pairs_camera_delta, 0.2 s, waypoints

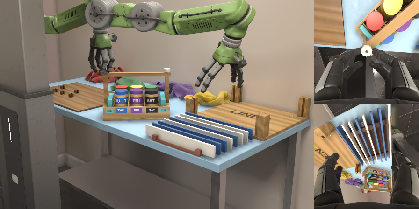R 210 -70 1380, -16 82 55, -89 13 -44, 126, tips 18 -74 147, 18 74 147, -18 74 147, -18 -74 147. L -232 -147 1709, 0 96 27, 75 18 -64, 22, tips 18 18 147, 18 -19 147, -18 -17 146, -18 15 145. Base. Camera 532, 0 -96 -27

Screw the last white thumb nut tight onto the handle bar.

R: position x=+0 y=+0 z=+0 index index_x=+0 index_y=+0 index_z=+0 middle middle_x=+0 middle_y=+0 middle_z=+0 ring ring_x=+0 ring_y=+0 ring_z=+0 | L: position x=-5 y=-2 z=+7 rotation rx=+0.0 ry=+25.6 rz=+7.4 grip=-15 thumb thumb_x=+0 thumb_y=-5 thumb_z=-2 index index_x=+0 index_y=+7 index_z=-2 middle middle_x=+0 middle_y=+3 middle_z=-1 ring ring_x=+0 ring_y=-2 ring_z=-1 | base forward=+0 left=+0 turn_left=+0.0
